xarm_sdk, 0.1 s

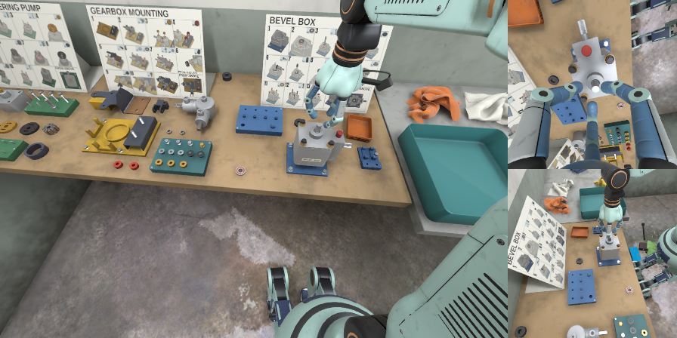R 440 25 191, 0 0 -100, -64 77 0, 32, tips 0 -25 147, 21 11 146, -21 12 147. Camera 48 210 560, 53 0 -85, 0 -100 0
arm.set_servo_cartesian([440.4, 25.1, 191.4, -179.9, 0.1, -140.5])
arm.set_gripper_position(193)
arm.move_thumb(0.0, -25.0, 146.7)
arm.move_index(20.7, 11.4, 146.5)
arm.move_middle(-20.6, 11.6, 146.7)

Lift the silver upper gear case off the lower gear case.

arm.set_servo_cartesian([440.4, 25.1, 188.4, -179.9, 0.1, -141.0])
arm.set_gripper_position(569)
arm.move_thumb(0.0, -59.0, 146.7)
arm.move_index(51.7, 29.4, 146.5)
arm.move_middle(-51.6, 29.6, 146.7)
